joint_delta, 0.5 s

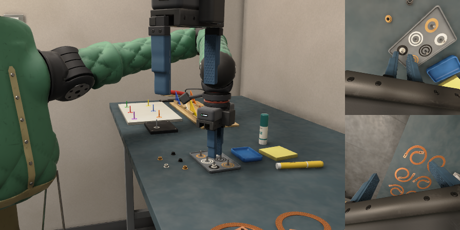R joints 112 26 -86 107 -68 96 -97, 640 48 1074, 0 0 -100, 0 100 0, 110. L joints -48 105 48 137 96 -82 58, 513 360 848, 0 0 -100, 0 100 0, 18. Torso joints 479. Camera 897 -335 1135, -58 78 -24, 80 60 0

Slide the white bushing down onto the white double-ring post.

R501500500500501501500500 L508508453503474532504500 T499
